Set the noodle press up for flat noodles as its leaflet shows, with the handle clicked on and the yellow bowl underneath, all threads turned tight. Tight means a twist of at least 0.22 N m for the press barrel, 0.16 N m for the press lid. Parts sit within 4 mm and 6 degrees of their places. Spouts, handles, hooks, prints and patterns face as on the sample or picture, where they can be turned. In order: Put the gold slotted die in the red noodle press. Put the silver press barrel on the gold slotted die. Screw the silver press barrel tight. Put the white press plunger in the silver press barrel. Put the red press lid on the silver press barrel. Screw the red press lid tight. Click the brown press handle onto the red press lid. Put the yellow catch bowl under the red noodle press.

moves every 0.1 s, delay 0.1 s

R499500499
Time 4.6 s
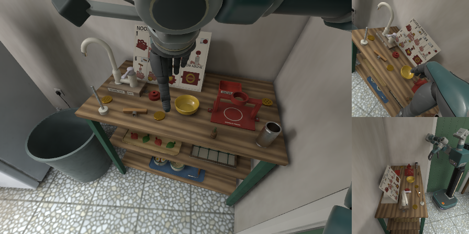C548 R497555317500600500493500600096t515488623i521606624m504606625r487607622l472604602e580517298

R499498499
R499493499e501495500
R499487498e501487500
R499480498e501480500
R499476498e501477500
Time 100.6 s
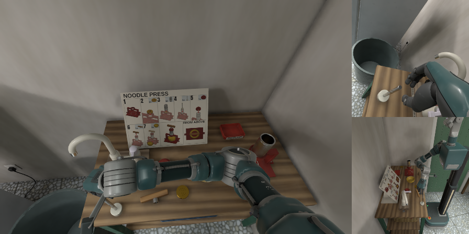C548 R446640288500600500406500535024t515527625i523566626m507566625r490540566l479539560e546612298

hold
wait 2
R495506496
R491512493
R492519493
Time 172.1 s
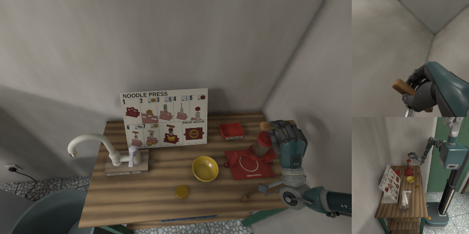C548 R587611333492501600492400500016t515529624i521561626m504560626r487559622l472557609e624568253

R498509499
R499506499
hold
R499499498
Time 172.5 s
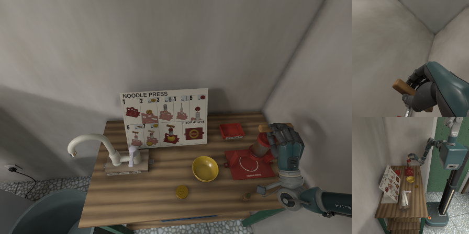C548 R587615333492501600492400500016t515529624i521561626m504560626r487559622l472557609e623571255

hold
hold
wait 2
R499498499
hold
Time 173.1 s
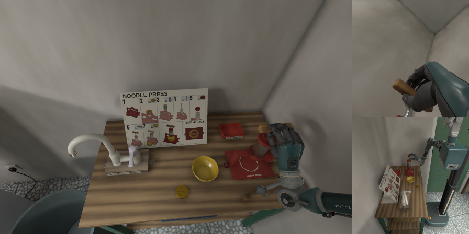C548 R587615333492501600492400500016t515529624i521561626m504560626r487559622l472557609e623571255

hold
hold
R499507499t500531488i499482493m501491496r501495498
R499515499t500533486i499481492
R499519499t500534485i499479492m501488495r501494498l500499500
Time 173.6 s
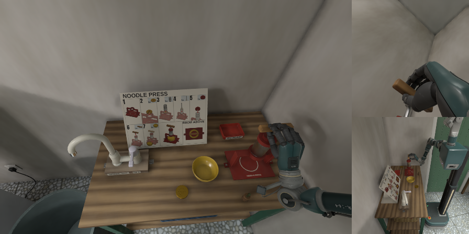C548 R587615333492500600492400500016t515530624i521561626m504561626r487560622l472557609e623571255

R499521499t501531486i500476491m500485494r501492497l501497499e495515507
R500521499t504531486i500475491m500485494r501492497l501496499e496514504
R500519500496500500500e498509501
R500511500t504527487m501481493r501490497
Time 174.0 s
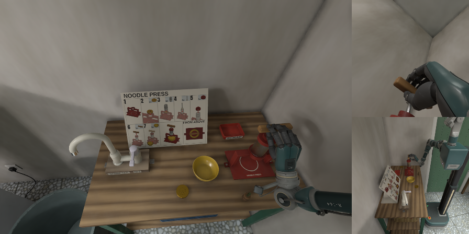C548 R588617334492496600491400496016t515537622i524568628m504568628r487567623l473560610e622575259

R499501501r501489496
R499490500
R499480500
R498474499i499475491m500485494r500495498l500499500
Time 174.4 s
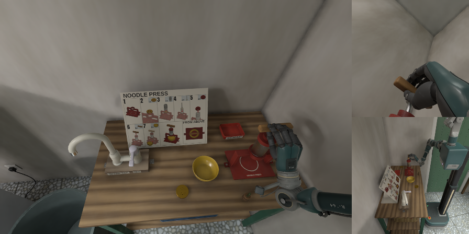C548 R588616333492499600491400499016t515536623i521567627m504566628r487565622l473555609e622573256

R498472499
R498482499
hold
Rt503533485r500499500
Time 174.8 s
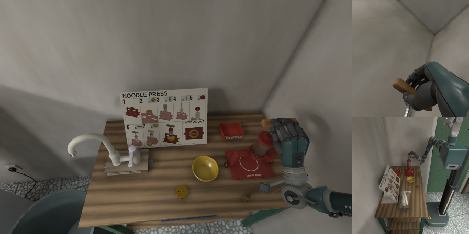C548 R587608333492501600492400500016t516533624i522564627m504563627r487562621l473554609e624567250

hold
hold
R498506498
R498513498501499500500
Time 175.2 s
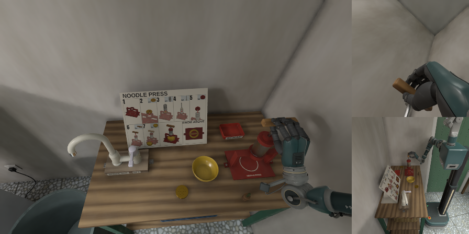C548 R587608333492501600492400500016t516533624i522564627m504563627r487563622l473554609e624567250

R499517498
R499515498500498500500
R499512498500499500500
R499509498t502526489i498484494m500491496
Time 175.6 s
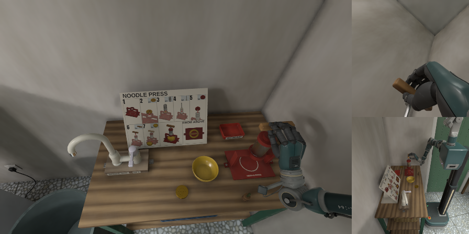C548 R587614333491500600492400499016t516533624i522564627m504563627r487563622l473554609e623571253

Rt501509497i499494498m500497499r500499500
Rt500499500i501500500m501500500r500501500l500501500
R499501499t500498500i501500500m501500500r500501500l500502500
R499501499500500499500t500498500i500501500m500501499r500502500l500503500
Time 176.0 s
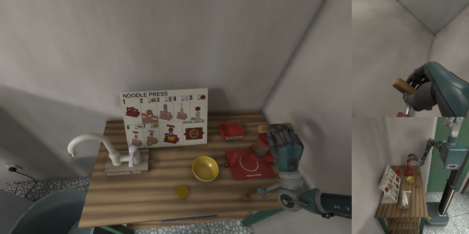C548 R587616332490500600492400499018t515532624i522566627m504565627r487564622l473554609e623572254

Rt500498500i500501499m500502499r500502500l500503500
R499500498500500500500t500495500i500505499m500504499r500505500l500507500
R500499490t500490500i499509498m500509498r500510500l499513501
R501499481t500491501l499516500
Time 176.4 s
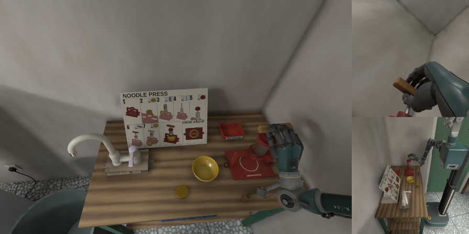C548 R587616332490500600491400499025t515529624i522569626m504568627r487567622l473559609e622572254

R502499471i499503499m500504499r500504500l500513500
R502499467
R502499471t500499500i500498500
R501500479m500499500
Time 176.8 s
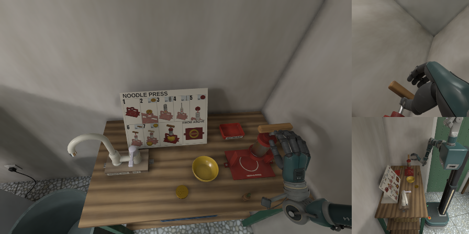C548 R588616323490500600491400499040t515520625i521576625m504575625r487575622l473576609e624570250

R500500489
hold
hold
hold
